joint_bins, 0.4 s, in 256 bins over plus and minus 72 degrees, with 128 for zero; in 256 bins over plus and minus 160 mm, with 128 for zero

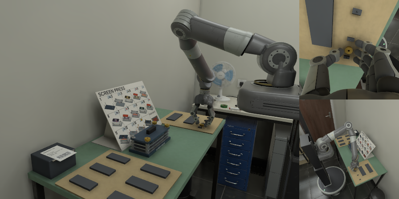R joints -8 67 -54 123 71 57 52, 385 -273 38, 0 0 -100, -99 -14 0, 31, tips 0 -29 176, 30 25 178, 0 26 178, -30 26 178. Torso joints 878. Base. Camera 89 968 481, 46 -85 -24, -88 -48 2

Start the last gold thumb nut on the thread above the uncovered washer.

129 130 129 127 130 127 127 51 128 128 128 128 128 128 128 128 128 128 128 128 128 128 128 128
